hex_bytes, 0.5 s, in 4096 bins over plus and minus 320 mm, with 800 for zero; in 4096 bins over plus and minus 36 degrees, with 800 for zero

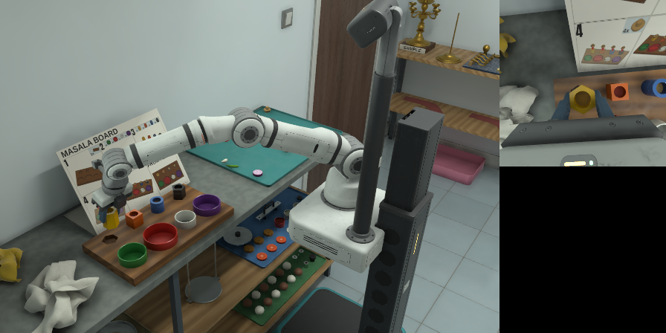R -419 923 1237, -27 94 22, 62 -1 78, 42. Base. Camera 1043, 0 52 86, 100 -1 0

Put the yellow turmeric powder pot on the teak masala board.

7B57BA8B380C8037F2B61800800800
